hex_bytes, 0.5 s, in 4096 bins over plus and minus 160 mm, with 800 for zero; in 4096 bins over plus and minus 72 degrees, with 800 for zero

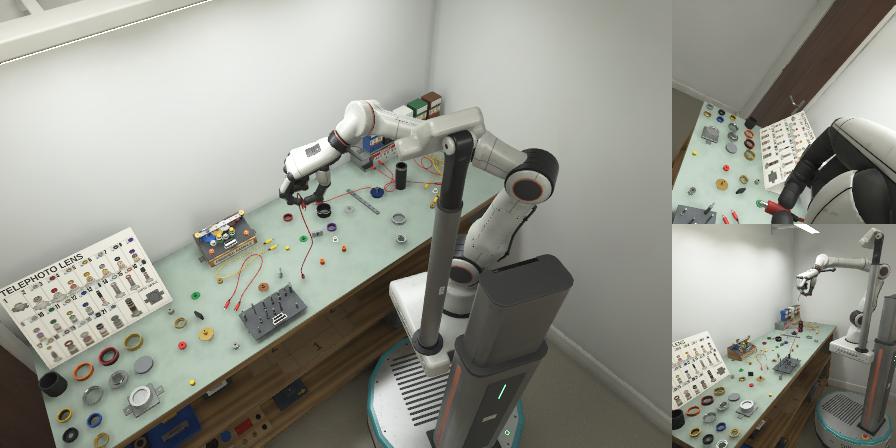R -150 831 885, -23 97 -4, -94 -23 -24, 0, tips 25 53 154, 26 78 156, 9 64 89, -14 61 79, -31 59 72. Base. Camera 2110, -5 72 69, 100 7 0

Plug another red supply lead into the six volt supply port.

8238506B87EF7EA80AFFF800800800800800800800800800800800800800800800800800800
